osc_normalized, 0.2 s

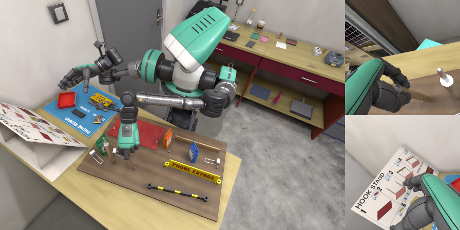R 446 -410 302, 92 4 -38, 2 -100 -6, 96, tips 15 -12 123, 21 106 124, 4 106 125, -13 107 122, -28 104 102. L 580 -117 175, 1 -1 -100, -94 -34 0, 9, tips 16 -33 124, 24 -54 125, 7 -61 125, -10 -42 57, -22 -41 51. Base. Camera 869 113 808, -64 -14 -75, -30 95 8

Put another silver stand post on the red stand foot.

[0.000, 0.000, 0.000, 0.000, 0.000, 0.000, -1.00, 0.000, 0.000, 0.000, 0.000, 0.000, 0.000, 0.000, 0.000, 0.000, 0.000, 0.000, 0.000, 0.000, 0.000, 0.000, -0.132, 0.033, 0.079, 0.003, -0.005, 0.031, 1.00, 0.000, 0.000, 0.000, 0.000, 0.000, 0.000, 0.000, 0.000, 0.000, 0.000, 0.000, 0.000, 0.000, 0.000, 0.000, 0.000, 0.000, 0.000]
